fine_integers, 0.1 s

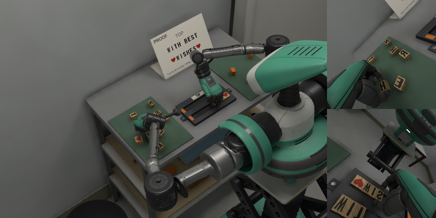R 423 -15 881, 0 0 -100, -100 1 0, 13, tips 17 27 124, 16 65 126, 7 45 63, -10 43 56, -22 41 51. L 461 304 881, 0 1 -100, -98 17 0, 12, tips 15 -28 124, 16 -66 125, 6 -44 70, -10 -40 62, -21 -39 56. Base. Camera -522 901 2315, 55 -38 -75, -61 -79 -5
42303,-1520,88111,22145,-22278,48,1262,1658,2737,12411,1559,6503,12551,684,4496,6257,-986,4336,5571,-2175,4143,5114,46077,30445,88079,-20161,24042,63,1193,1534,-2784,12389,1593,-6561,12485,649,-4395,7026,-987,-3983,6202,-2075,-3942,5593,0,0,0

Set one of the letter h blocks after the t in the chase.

42322,-1509,87976,22148,-22284,66,1248,1659,2641,12410,1559,6504,12552,685,4498,6249,-1000,4278,5584,-2112,4096,5159,46097,30462,89129,-20161,24041,65,0,1631,-4098,12027,1755,-5292,12104,649,-4394,6727,-989,-3985,5937,-2078,-3942,5398,6,2,-2
